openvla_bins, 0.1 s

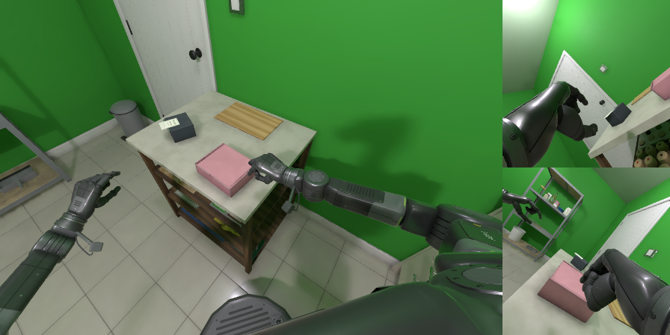R -1 20 682, -56 20 80, -61 -76 -24, 0, tips 21 44 80, 18 48 125, 6 44 74, -10 40 66, -22 38 60. L -444 47 654, 19 -40 90, -27 86 44, 28, tips 15 -17 125, 15 -76 126, 6 -43 74, -10 -40 66, -21 -39 60. Base. Head -15 49. Camera 648, 0 -66 -75

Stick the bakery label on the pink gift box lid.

129 128 128 128 128 128 0 128 128 128 128 128 128 128 128 128 128 128 128 128 128 128 129 128 128 128 128 128 75 128 128 128 128 128 128 128 128 128 128 128 128 128 128 128 135 136 124 128 128
